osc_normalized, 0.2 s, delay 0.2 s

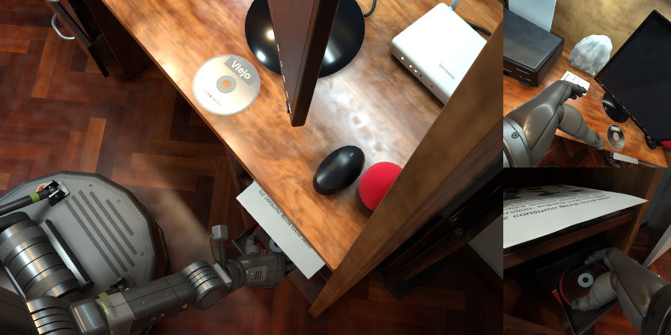R 441 -348 477, 50 35 -79, 63 -78 5, 87, tips 15 -2 125, 23 93 127, 6 109 125, -10 43 56, -22 42 51. L 489 152 1038, 22 -82 -53, -87 -41 28, 96, tips 15 12 123, 21 -106 124, 4 -106 125, -13 -107 122, -28 -104 102. Camera 296 -531 1658, 17 28 -94, 78 -62 -4

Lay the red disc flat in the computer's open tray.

[-0.003, -0.006, 0.030, 0.000, 0.000, 0.000, -1.00, 0.000, -0.052, -0.009, 0.000, 0.018, -0.006, 0.000, 0.013, 0.000, 0.000, -0.006, 0.008, 0.001, -0.001, 0.010, 0.000, 0.000, 0.000, 0.000, 0.000, 0.000, -1.00, 0.000, 0.000, 0.000, 0.000, 0.000, 0.000, 0.000, 0.000, 0.000, 0.000, 0.000, 0.000, 0.000, 0.000, 0.000]
